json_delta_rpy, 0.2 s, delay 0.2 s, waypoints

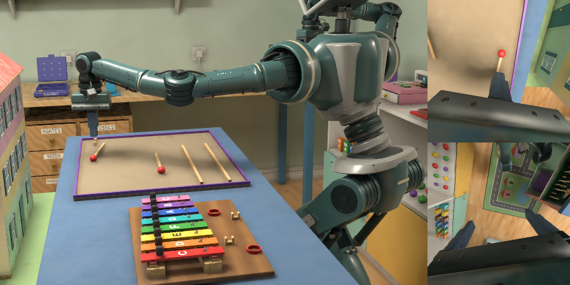R 339 -241 228, 0 0 -100, 0 100 0, 110. L 456 627 91, 1 -1 -100, 65 76 0, 0. Base. Camera -1024 1460 505, 72 -64 -26, -67 -74 -2

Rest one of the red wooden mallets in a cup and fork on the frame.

{"right": {"position": {"x": 0.0, "y": 0.1, "z": -0.1}}, "left": {"position": {"x": 2.8, "y": -1.8, "z": -45.5}, "rotation": {"roll": -0.1, "pitch": 0.1, "yaw": 0.5}, "grip": 0.20}, "base": {"forward": -0.4, "left": 0.2, "turn_left": 0.0}}
